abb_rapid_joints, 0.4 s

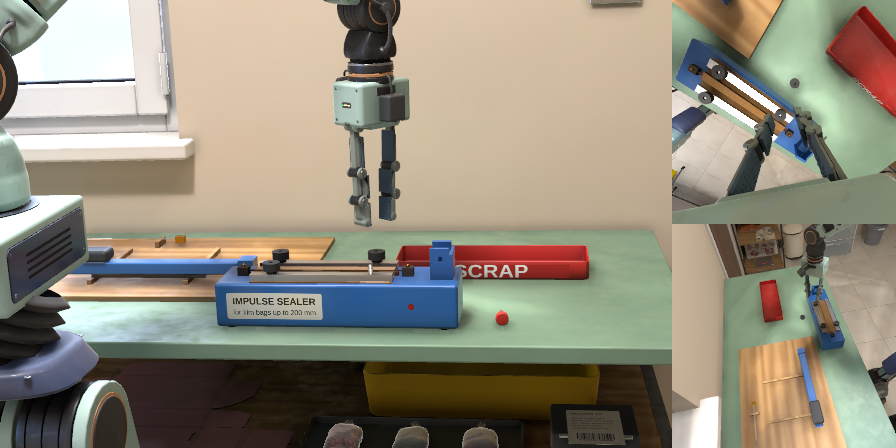R joints 42 44 -5 85 5 51 80, 431 -400 152, 0 1 -100, 78 -62 0, 36. Torso joints 417. Base. Camera -1110 -613 504, 96 17 -23, 16 -99 -5
MoveAbsJ [41.9,44.3,-4.9,85.0,5.0,51.2,80.0], vmax, fine, tool0;
g_MoveTo 36.3;
Set_torso [417.1];
Set_base [0.0,0.0,0.0];

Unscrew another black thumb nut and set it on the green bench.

MoveAbsJ [38.3,46.3,-11.9,87.8,12.3,47.6,102.7], vmax, fine, tool0;
Set_base [0.0,-0.1,0.0];
